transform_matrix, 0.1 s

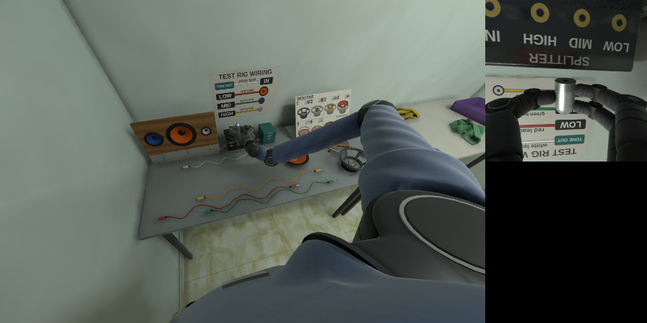R 907 -361 145, 99 -6 -16, 7 100 2, 26, tips 0 -27 158, 15 22 160, -15 22 160. Base. Head -25 48. Camera 128 -41 765, 61 -28 -74, -42 -91 0
matrix: -0.158 0.065 0.985 0.907 0.025 0.998 -0.062 -0.361 -0.987 0.015 -0.160 0.145; gripper: 0.026; thumb: 0.000 -0.027 0.158; index: 0.015 0.022 0.160; middle: -0.015 0.022 0.160
base: 0.000 0.000 0.000
head: -0.431 0.831

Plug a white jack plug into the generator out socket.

matrix: -0.054 0.073 0.996 0.907 0.008 0.997 -0.073 -0.363 -0.999 0.004 -0.055 0.139; gripper: 0.012; thumb: 0.000 -0.020 0.155; index: 0.015 0.016 0.157; middle: -0.015 0.017 0.158
head: -0.429 0.831
